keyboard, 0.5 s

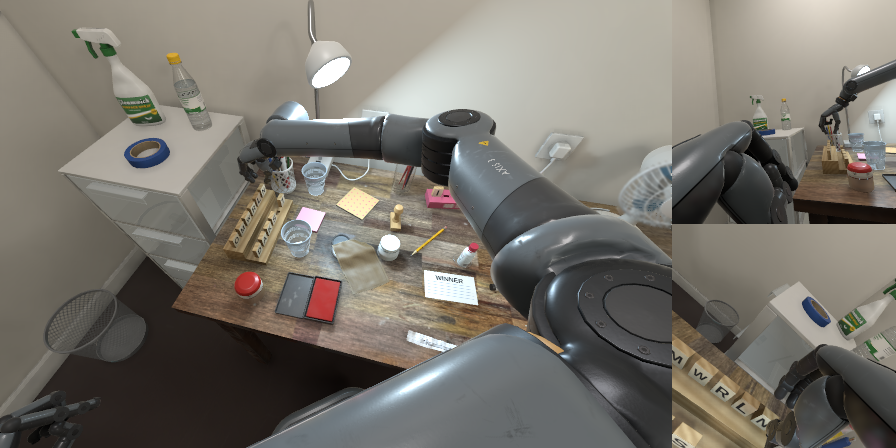R -213 511 562, -3 99 11, -97 -5 24, 23, tips 17 27 124, 25 67 125, 6 67 124, -13 40 67. L -386 503 33, 43 64 63, 32 54 -77, 0, tips 24 -44 81, 23 -47 124, 6 -44 75, -13 -40 67. Base. Head -22 52. Camera 637, 0 79 62, 100 0 0

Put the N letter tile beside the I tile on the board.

R> a8 f17 w7 q2
